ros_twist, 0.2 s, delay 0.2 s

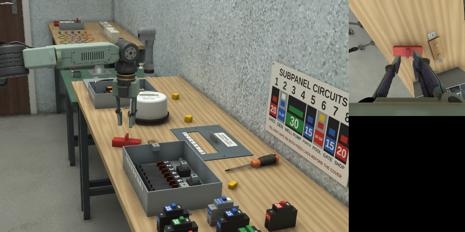R 691 -243 917, 0 0 -100, 93 -37 0, 30. Base. Camera 498 -1709 1473, 23 91 -34, 97 -23 3

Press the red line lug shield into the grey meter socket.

twist: {linear: {x: 0.002, y: -0.003, z: -0.079}, angular: {x: 0.00, y: 0.00, z: 0.00}}
gripper: {position: 0.030}
cmd_vel: {linear: {x: 0.000, y: 0.000}, angular: {z: 0.00}}
